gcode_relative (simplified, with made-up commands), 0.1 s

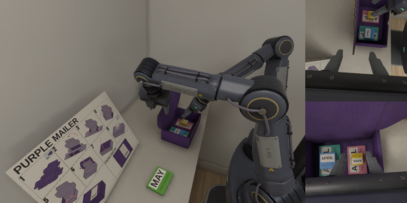R 453 -80 85, 53 2 -85, 3 -100 0, 44. L 512 121 218, 2 -44 -90, -100 -3 -1, 59. Base. Camera 261 641 628, 40 -74 -54, -88 -48 0

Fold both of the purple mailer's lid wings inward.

T1 G91 G1 X0.7 Y-5.1 Z11.2 A-0.1 B0.1 C4.2 S44.5
